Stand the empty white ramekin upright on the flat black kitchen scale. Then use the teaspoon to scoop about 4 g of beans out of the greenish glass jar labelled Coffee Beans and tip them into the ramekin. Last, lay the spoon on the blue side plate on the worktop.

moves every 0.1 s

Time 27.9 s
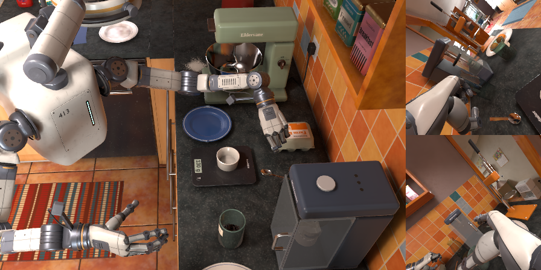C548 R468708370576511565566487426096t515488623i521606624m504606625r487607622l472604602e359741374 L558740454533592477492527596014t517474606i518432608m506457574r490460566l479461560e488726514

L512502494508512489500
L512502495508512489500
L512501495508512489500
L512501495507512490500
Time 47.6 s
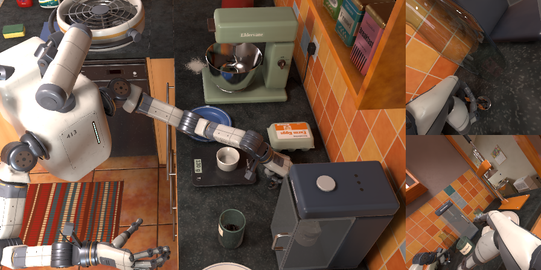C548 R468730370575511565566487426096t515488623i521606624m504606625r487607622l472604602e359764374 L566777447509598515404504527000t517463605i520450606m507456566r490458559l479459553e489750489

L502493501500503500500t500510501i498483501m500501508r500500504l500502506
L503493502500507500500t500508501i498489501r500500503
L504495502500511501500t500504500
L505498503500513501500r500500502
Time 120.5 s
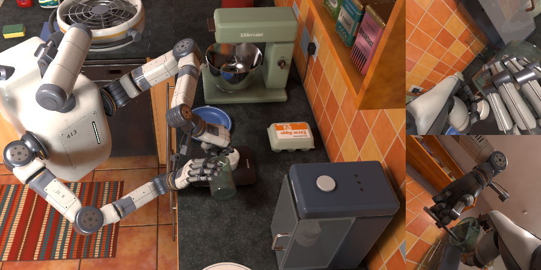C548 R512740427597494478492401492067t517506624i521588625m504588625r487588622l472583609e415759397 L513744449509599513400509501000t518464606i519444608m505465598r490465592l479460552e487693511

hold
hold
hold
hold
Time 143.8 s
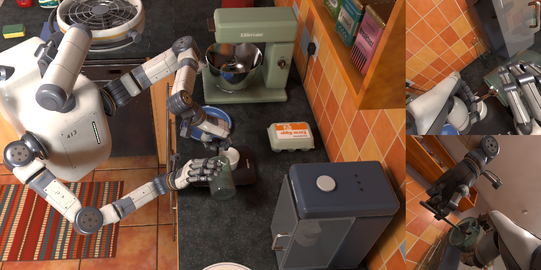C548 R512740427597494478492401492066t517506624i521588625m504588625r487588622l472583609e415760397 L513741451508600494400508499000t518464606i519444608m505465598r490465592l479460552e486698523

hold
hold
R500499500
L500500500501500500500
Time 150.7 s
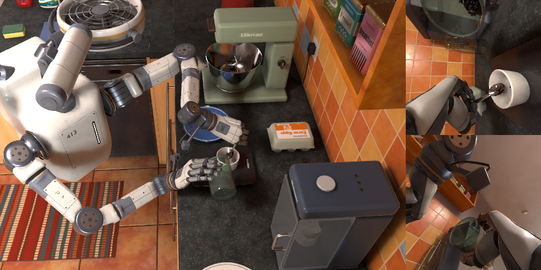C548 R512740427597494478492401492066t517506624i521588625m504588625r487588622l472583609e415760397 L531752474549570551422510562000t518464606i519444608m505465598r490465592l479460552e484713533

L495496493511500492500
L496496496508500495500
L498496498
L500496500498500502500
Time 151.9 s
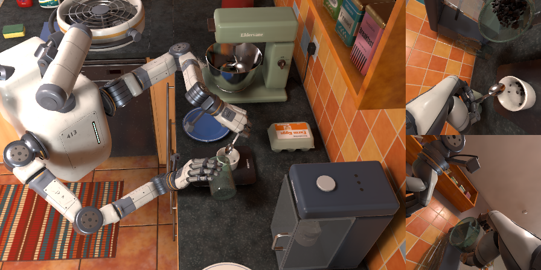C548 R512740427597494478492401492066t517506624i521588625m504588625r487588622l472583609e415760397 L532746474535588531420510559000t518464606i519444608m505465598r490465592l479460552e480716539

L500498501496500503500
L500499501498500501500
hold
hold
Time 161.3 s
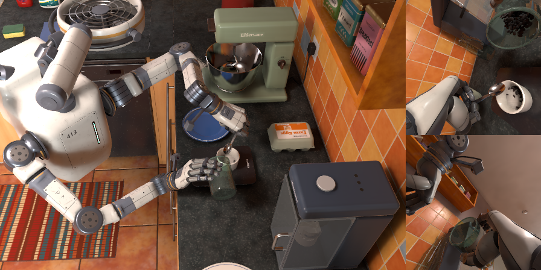C548 R512740427597494478492401492066t517506624i521588625m504588625r487588622l472583609e415760397 L529744473529591530415511551000t518464606i519444608m505465598r490465592l479460552e482714537

L479488485496483502500e511476476
L478489485496482502500e509473475
L478490484496482502500e509476472
L478493483496483503500e508480470
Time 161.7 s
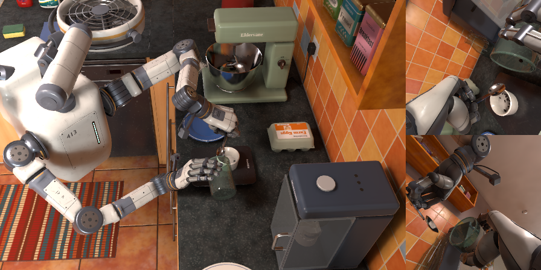C548 R512740427597494478492401492066t517506624i521588625m504588625r487588622l472583609e415760397 L519739466519593531404511526000t518464606i519444608m505465598r490465592l479460552e486703526

L482496481497485503500e507483470
L486497480498488502500e504481469
L493500479500491500500e501480471
L498501479501494500500e498481472
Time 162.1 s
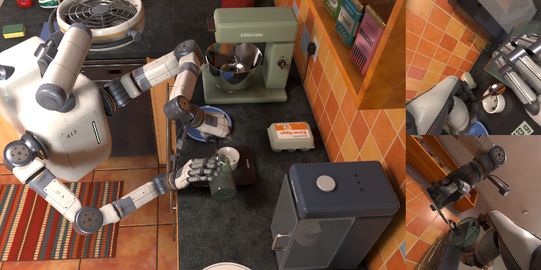C548 R512740427597494478492401492066t517506624i521588625m504588625r487588622l472583609e415760397 L513738457511594531401509508000t518464606i519444608m505465598r490465592l479460552e488695513

Re501497498 L501503479502496501500e497484472
L502503481503497501500e499489474
L502505483503498501500e500495477
L502506486501498502500
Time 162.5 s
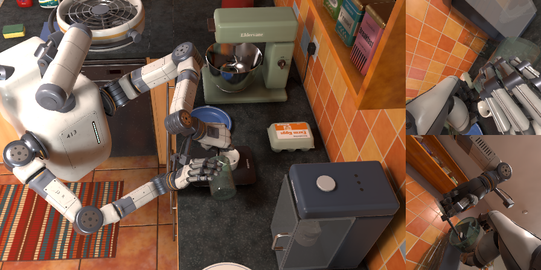C548 R512740427597494478492401492066t517506624i521588625m504588625r487588622l472583609e415759397 L513739449508593535400507503000t518464606i519444608m505465598r490465592l479460552e487690501

L502506489498499502500
L502506491495500502500
L501507492492500501500
L501507493490499501500
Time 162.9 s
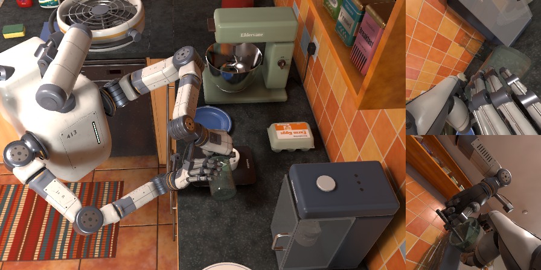C548 R512740427597494478492401492066t517506624i521588625m504588625r487588622l472583609e415760397 L514742445505595531400505502000t518464606i519444608m505465599r490465592l479460552e488692499

L501507495488499500500
L500507496487499499500
L499505498486499498500
L499503499486498497500
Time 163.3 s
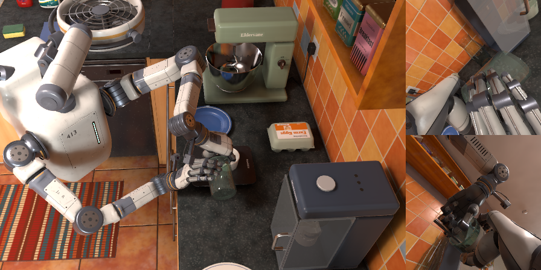C548 R512740427597494478492401492066t517506624i521588625m504588625r487588622l472583609e415760397 L514745442506599510400506499000t518464606i519444608m505465599r490465592l479460552e489695505

L499500500487498497500
L499499502488499499500
L499498506491500500500
L499498510494501500500
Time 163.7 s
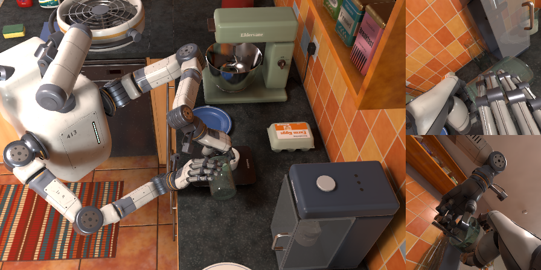C548 R512740427597494478492401492066t517506624i521588625m504588625r487588622l472583609e415760397 L514745442508599493400508496000t518464606i519444608m505465598r490465592l479460552e489699513

L498498513
L498498515500501500500
L498498516500502500500
L498498516
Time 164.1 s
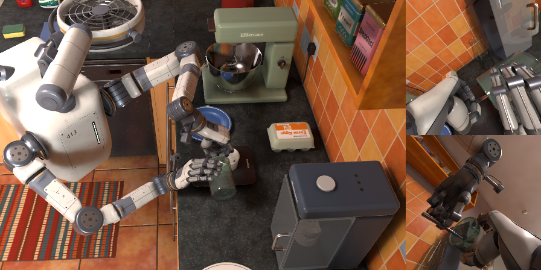C548 R512740427597494478492401492066t517506624i521588625m504588625r487588622l472583609e415760397 L513744448508599490400508498000t518464606i519444608m505465598r490465592l479460552e488702521

L499498512
L499499507
L499499503
L500500501
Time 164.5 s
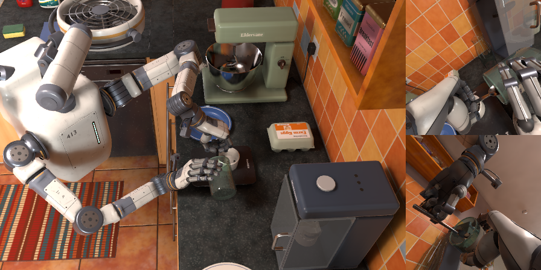C548 R512740427597494478492401492066t517506624i521588625m504588625r487588622l472583609e415760397 L512744452508599490400508498000t518464606i519444608m505465598r490465592l479460552e487704525

L500500500500501500500
L500500500
hold
hold
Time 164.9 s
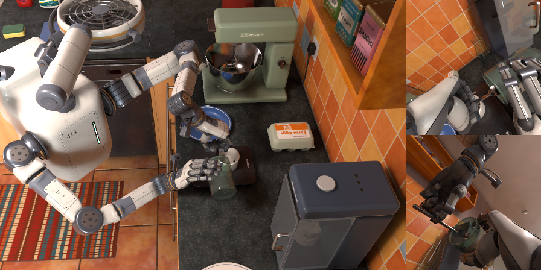C548 R512740427597494478492401492066t517506624i521588625m504588625r487588622l472583609e415760397 L512744452508599490400508499000t518464606i519444608m505465598r490465592l479460552e487704525

hold
L500500502
L500500504
L500500508
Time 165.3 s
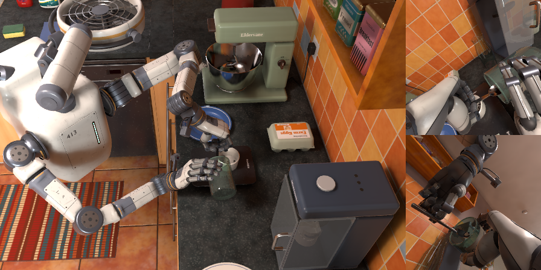C548 R512740427597494478492401492066t517506624i521588625m504588625r487588622l472583609e415760397 L513744453508599490400508499000t518464606i519444608m505465598r490465592l479460552e486704526

L500500511
L501501514500501499500
L503502516500502499500
L507504518500504499500
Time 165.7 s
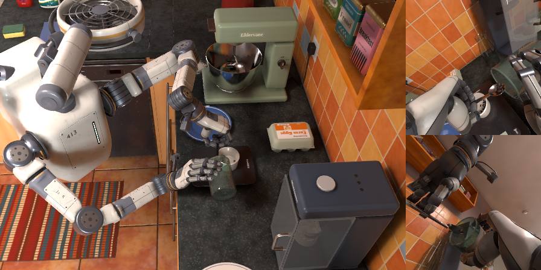C548 R512740427597494478492401492066t517506624i521588625m504588625r487588622l472583609e415760397 L513744459509599490400509500000t518464606i519444608m505465598r490465592l479460552e484708532

L510506518501507500500
L513508517501510500500
L516510516500513499500
L517511515500514500500
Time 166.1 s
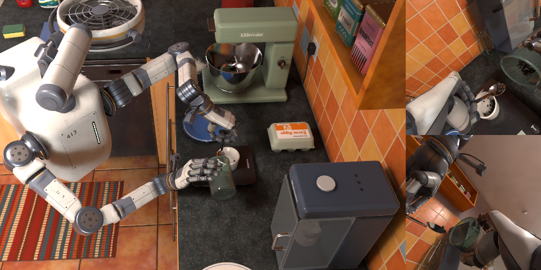C548 R512740427597494478492401492066t517506624i521588625m504588625r487588622l472583609e415760397 L519748466508599489402510515000t518464606i519444608m505465598r490465592l479460552e479717541

L518511514501515500500
L519512513500515499500
L518512513500515499500
L517511513501514499500
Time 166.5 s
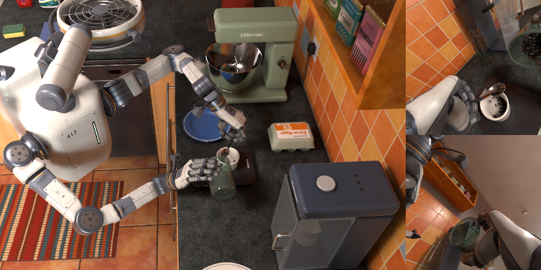C548 R512740427597494478492401492066t517506624i521588625m504588625r487588622l472583609e415760397 L527753472505599488408509537000t518464606i519444608m505465598r490465592l479460552e473724547

L516510511502513499500
L513510509503511498500
L510509507505508496500
L506505504508505494500
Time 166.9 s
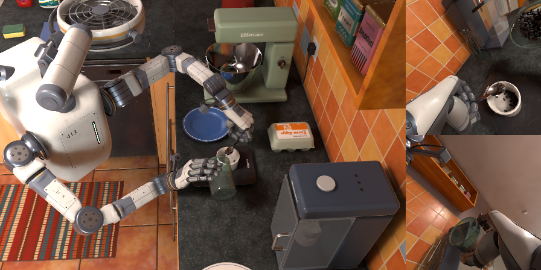C548 R512740427597494478492401492066t517506624i521588625m504588625r487588622l472583609e415760397 L533758476507599492415510552000t518464606i519444608m505465598r490465592l479460552e472725548

L502502501511503492500
L500499499513502491500
L499497499514500490500
L498496498514500490500
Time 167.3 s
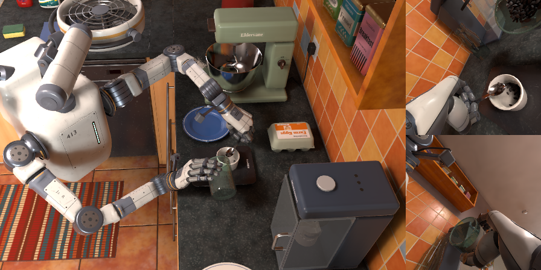C548 R512740427597494478492401492066t517506624i521588625m504588625r487588622l472583609e415760397 L534758477520598511418510557000t518464606i519444608m505465598r490465592l479460552e474723546

L497495497514500490500
L497495496514500489500
L497495495515500489500
L496495495515500490500
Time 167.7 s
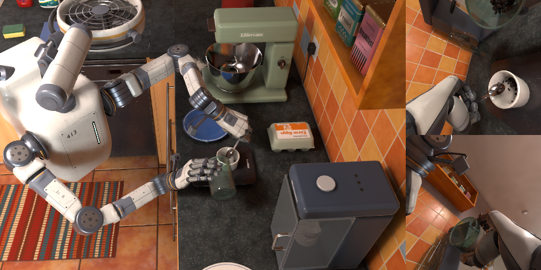C548 R512740427597494478492401492066t517506624i521588625m504588625r487588622l472583609e415760397 L533755477533590528420511559000t518464606i519444608m505465598r490465592l479460552e479720541

L495494494515500490500e512485484
L495494494514500489500e512484481
L495494493514500489500
L494496493514500491500
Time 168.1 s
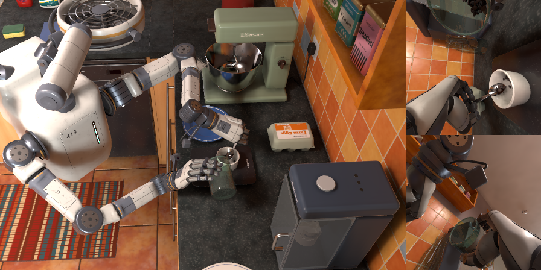C548 R512740427597494478492401492066t517506624i521588625m504588625r487588622l472583609e415759397 L532752474548573549422510561000t518464606i519444608m505465598r490465592l479460552e484713533

L495496493511500492500
L497496495507500494500
L498496498503500498500
L500496501498500502500
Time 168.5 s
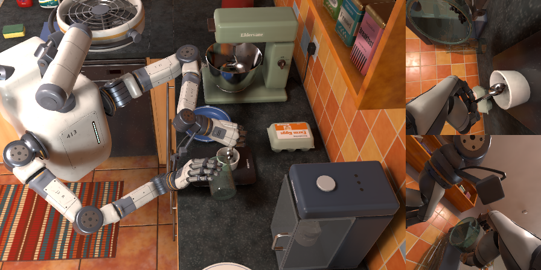C548 R512740427597494478492401492066t517506624i521588625m504588625r487588622l472583609e415759397 L530750472553562557422510562000t518464606i519444608m505465598r490465592l479460552e487711527

L502494502493500505500
L503493504489500508500
L503493505487500510500
L503493505486500510500
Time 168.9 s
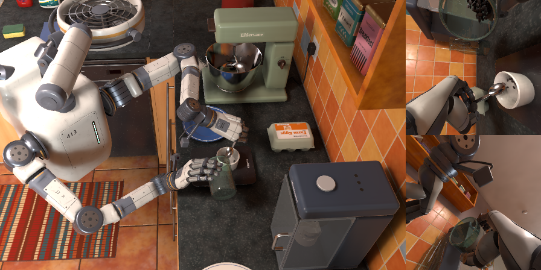C548 R512740427597494478492401492066t517506624i521588625m504588625r487588622l472583609e415759397 L531748474546575547421510561000t518464606i519444608m505465598r490465592l479460552e484713534

L503493504486500510500
L503495503488500508500
L502496502491500506500
L501497502494500505500
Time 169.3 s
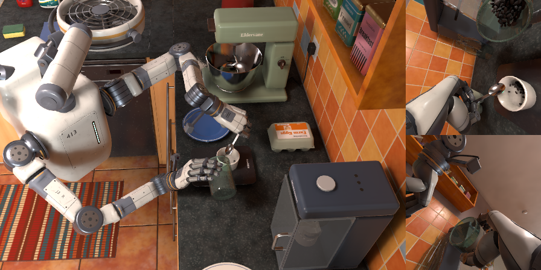C548 R512740427597494478492401492066t517506624i521588625m504588625r487588622l472583609e415759397 L532746474537587534420511559000t518464606i519444608m505465598r490465592l479460552e480716539

L500498501496500503500
hold
hold
R500499498501500501500 L497500505499500501500
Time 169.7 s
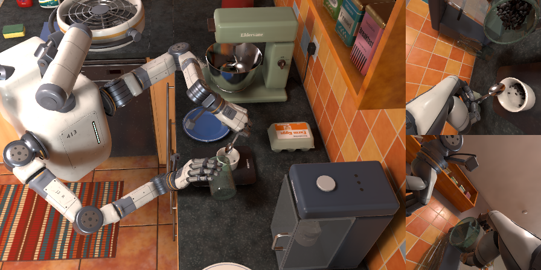C548 R512740427597494478492401492066t517506624i521588625m504588625r487588622l472583609e415759397 L532745475533590529420511559000t518464606i519444608m505465598r490465592l479460552e480716540

R501499495503500501500 L494499511498500503500
R502499491505500501500 L489498520496500505500
R503499487507499502500 L484497528494500507500
R503497484510499502500 L479498536493500508500
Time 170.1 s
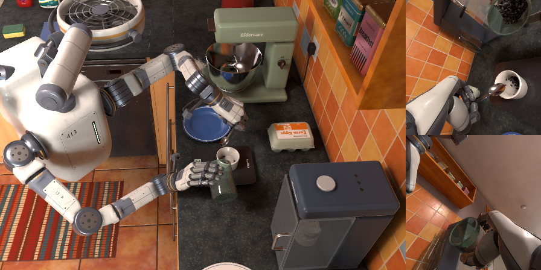C548 R513740424598498478495401484066t517506624i521588625m504588625r487588622l472583609e414760396 L527745483527593523419509558000t518464606i519444608m505465598r490465592l479460552e474723547

R503497483512499502500 L477498540492500509500e470536521
R504498484514499503500 L476500541492500510500e471538515
R504498486515499504500 L477504539492500511500e473534510
R503498487516499504500 L480509535493499510500e474530507
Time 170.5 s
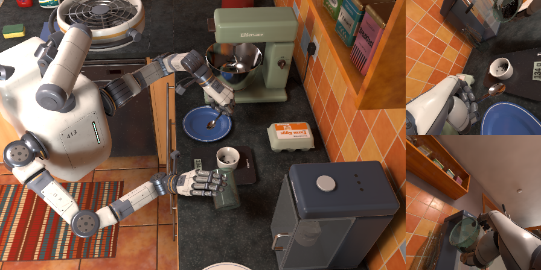C548 R515739417598508480500407464066t517506624i521588625m504588625r487588622l472583609e413760394 L516746500513598511418505557000t518464606i519444608m505465598r490465592l479460552e460739554

R503498489517499503500 L484515529494499507500
R503498489517499503500 L487522523496500506500
R503498490517499504500 L489526519497500505500
R502500488517500504500 L491527516497500504500e476520499
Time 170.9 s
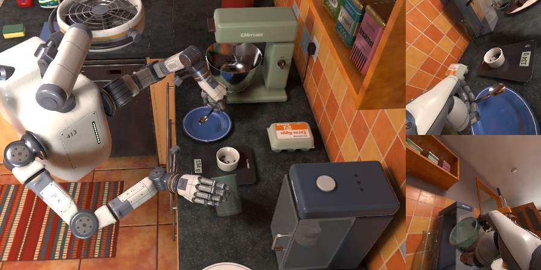C548 R516739412597518485506420441066t517506624i521588625m504588625r487588622l472583609e413761395 L510755510504600503417502556000t518464606i519444608m505465598r490465592l479460552e449749555

R502501488517499504500 L492526513498500504500e478518498
R501502487517499504500 L495522510498500503500e482513498
R501503486517499503500 L496519507e485510498
R501505485517499503500 L498516504
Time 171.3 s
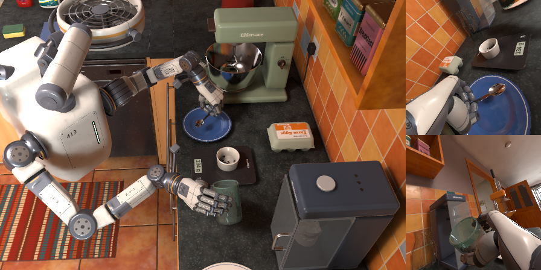C548 R517740406596527493511439422066t517506624i521588625m504588625r487588622l472583609e412762395 L507765514500600500418500557000t518464606i519444608m505465598r490465592l479460552e440756554

R501505485517499504500 L499512501
R500504486517499504500e499498495 L500510500
R500504486517499504500 L500510500
R501503486517499504500 L500510501
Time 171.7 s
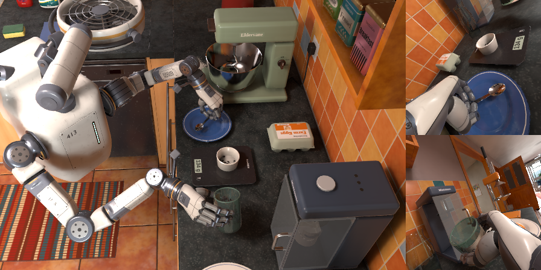C548 R517743400594533503516462409066t517506624i521588625m504588625r487588622l472583609e411762393 L507770515500600500418500557000t518464606i519444608m505465598r490465592l479460552e437757554

R500504485517499504500 L499511500
R500504486517499504500 L499510500
R501504487516500504500 L500507500
R502506489513500503500 L500506500
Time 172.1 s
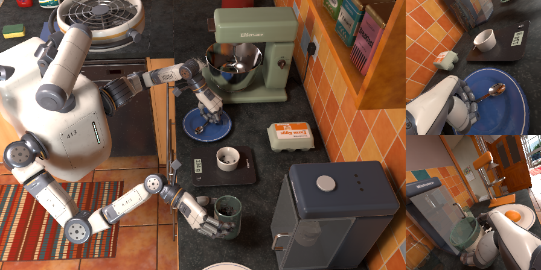C548 R518745395592537513519488403066t516506624i521588625m504588625r487588622l472583609e411761393 L506774515500600500418500557000t518464606i519444608m505465598r490465592l479460552e435758554

R503510492511499502500 L500504500
R504516495507500501500e498501500
R506519498503500501500 Le501503498
R506520500
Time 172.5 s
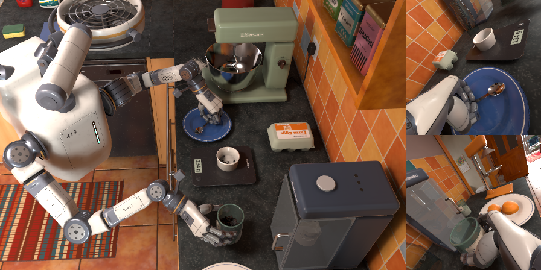C548 R520752392591538518520500402066t516506624i521588625m504588625r487588622l472583609e411762393 L506775515500600500418500557000t518464606i519444608m505465599r490465592l479460552e435759553

R505518501
R503514501
R501510501
R500506501
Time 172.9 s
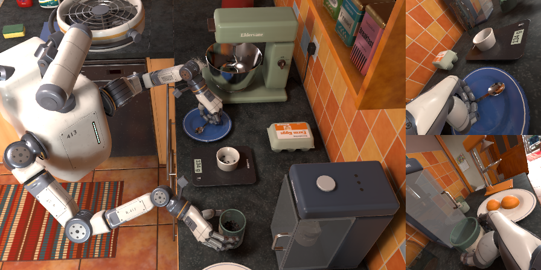C548 R521758393591538518520500402066t516506624i521588625m504588625r487588622l472583609e410764395 L507775515500600500418500557000t518464606i519444608m505465599r490465592l479460552e435759553

R500503501
hold
R500500500501500500500
hold
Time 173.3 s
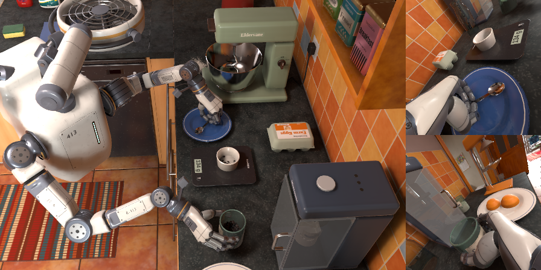C548 R521759393591538518520500402066t516506624i521588625m504588625r487588622l472583609e410764395 L506775515500600500418500557000t518464606i519444608m505465599r490465592l479460552e435759553

hold
R500501500t501525497i500487499m500493499r500497500 Lt500495498i500504498m500500502r500500501
Rt500508500i500496500m500498500r500499500 Lt500498499i500501499m500500501
Rt500499500i500501500m500501500r500501500l500501500 Lt500501500i500499500m500500499r500500499
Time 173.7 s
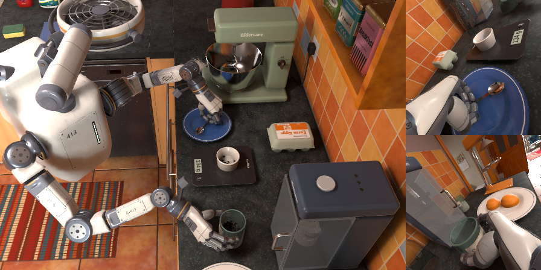C548 R521759393591537518520500402067t516506624i521588625m504588625r487588622l472583609e410764395 L506775515500600500418500557000t518464606i519444609m506465599r490465593l479460552e435759553

Rt500497500i500503500m500503500r500503500l500503500 Lt500504501i500497500m500500499r500500499
Rt500496500i500505500m500505500r500506500l500506500 Lt500506501i500494500
Rt500485499i500516499m500516500r500516500l500517494 Lt499508499i499487500m500499492r500501490l500501503
Rt499483498i500515499m500516500r500512500l500517493 Lt499508499i498489499m500496483r500499481l500501505
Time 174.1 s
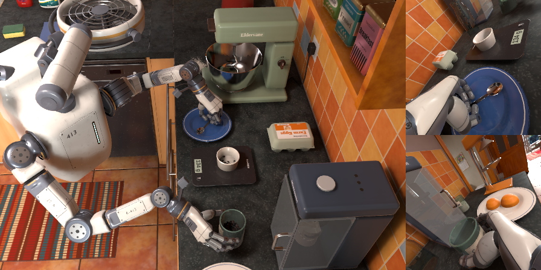C548 R521759393591538518520500402076t516501624i521592625m504592625r487593622l472589609e410764395 L506775515500600500418500557001t518469607i519440608m506465598r490465592l479460552e435759553

Rt499488498m500511500r500509500 Lt499505500m501495484r500498482
Rt499497499r500505500 Lm501494488r500496486l500500504
Lm500497495r500498494l500500503
Lm500498497r500498497
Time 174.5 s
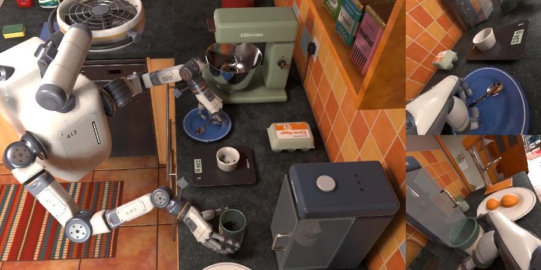C548 R521759393591538518520500402096t515488623i521606624m504606626r487607622l472604602e410764395 L506775515500600500418500557015t517475606i517431607m506459578r490462569l479461558e435759553

Lm500498497r500498497
Lm500498497
hold
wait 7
R497498499 L500498500
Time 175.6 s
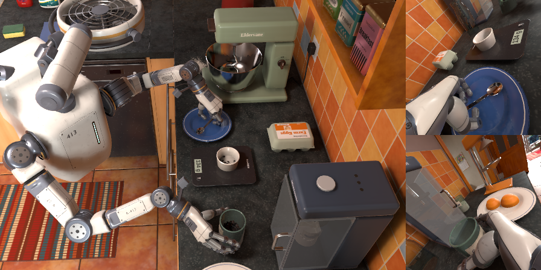C548 R521759393591537518520500402096t515488623i521606624m504606626r487607622l472604602e410764395 L506775515500600500418500557016t517475607i517431607m506457575r490460566l479461559e435759553

R494495499 L500494500
R490492498 L499488500
R486488497 L499483500
R481482496e490498487 L497477499
